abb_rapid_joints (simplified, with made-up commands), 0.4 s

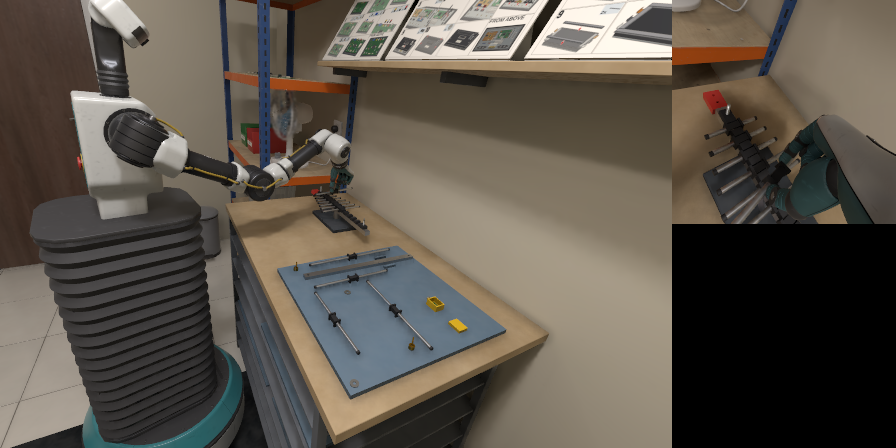R joints 61 -7 61 17 -86 -10, 696 -73 137, -8 19 -98, 92 38 0, 15, tips 15 26 125, 15 68 125, 7 45 62, -10 42 56, -22 42 51. Torso joints 329. Base. Camera -74 -1008 542, 59 69 -42, 78 -61 9
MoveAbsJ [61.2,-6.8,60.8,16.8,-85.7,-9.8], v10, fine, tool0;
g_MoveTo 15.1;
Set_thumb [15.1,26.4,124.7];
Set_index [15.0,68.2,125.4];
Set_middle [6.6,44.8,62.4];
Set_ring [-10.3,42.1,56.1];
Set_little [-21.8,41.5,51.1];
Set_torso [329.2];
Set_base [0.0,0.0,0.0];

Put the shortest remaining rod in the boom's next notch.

MoveAbsJ [60.7,-6.0,62.3,17.5,-86.6,-9.9], v200, fine, tool0;
g_MoveTo 0.5;
Set_thumb [15.9,39.0,121.7];
Set_index [16.6,56.3,122.5];
Set_middle [6.6,44.8,62.3];
Set_ring [-10.5,42.3,55.8];
Set_little [-21.1,40.7,51.8];
Set_base [22.3,50.5,-9.4];
